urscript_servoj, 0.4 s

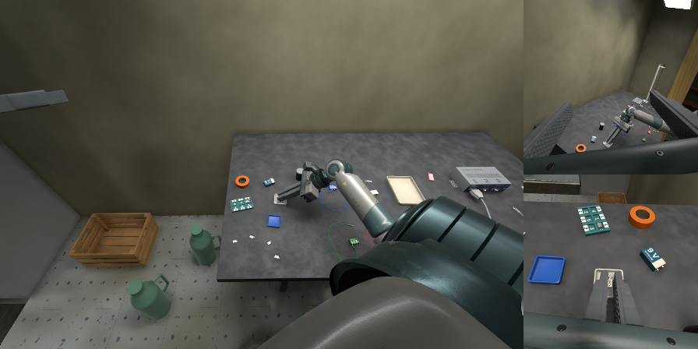R joints -7 33 20 98 -110 73 -56, 519 -451 24, 52 47 -71, 67 -75 0, 10. L joints 60 18 -20 78 -66 83 -26, 679 28 532, -12 -99 -8, -92 8 39, 128. Torso joints 818. Camera 119 -50 744, 55 -42 -73, -60 -80 0
servoj([-0.1271, 0.5745, 0.3444, 1.7046, -1.9132, 1.2801, -0.9811]) # right
rq_move(236) # right
servoj([1.0535, 0.3143, -0.3566, 1.3655, -1.1544, 1.4454, -0.4482]) # left
rq_move(0) # left
set_torso([0.818])

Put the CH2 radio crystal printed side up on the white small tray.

servoj([-0.1288, 0.5717, 0.3424, 1.6998, -1.9146, 1.2757, -0.9865]) # right
rq_move(240) # right
